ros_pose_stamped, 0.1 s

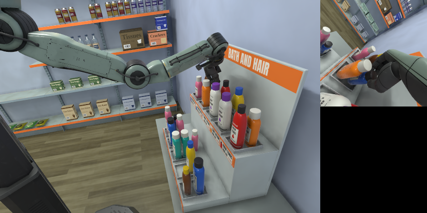R 762 -353 377, 27 -22 -94, 64 77 1, 25, tips 19 33 148, 31 79 150, 8 77 150, -13 52 68. Base. Camera -33 -722 748, 60 62 -50, 66 -74 -12
pose: {position: {x: 0.7617, y: -0.3530, z: 0.3771}, orientation: {x: 0.338, y: 0.924, z: -0.057, w: 0.169}}
gripper: {position: 0.0254}
thumb: {thumb_x: 0.0191, thumb_y: 0.0331, thumb_z: 0.1484}
index: {index_x: 0.0312, index_y: 0.0787, index_z: 0.1505}
middle: {middle_x: 0.0079, middle_y: 0.0765, middle_z: 0.1499}
ring: {ring_x: -0.0133, ring_y: 0.0521, ring_z: 0.0676}
base: {forward: 0.0000, left: 0.0000, turn_left: 0.000}

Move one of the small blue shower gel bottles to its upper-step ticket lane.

pose: {position: {x: 0.7633, y: -0.3546, z: 0.3692}, orientation: {x: 0.338, y: 0.924, z: -0.058, w: 0.170}}
gripper: {position: 0.0100}
thumb: {thumb_x: 0.0220, thumb_y: 0.0582, thumb_z: 0.1404}
index: {index_x: 0.0288, index_y: 0.0618, index_z: 0.1453}
middle: {middle_x: 0.0074, middle_y: 0.0649, middle_z: 0.1451}
ring: {ring_x: -0.0133, ring_y: 0.0515, ring_z: 0.0675}
base: {forward: -0.0002, left: 0.0000, turn_left: -0.001}
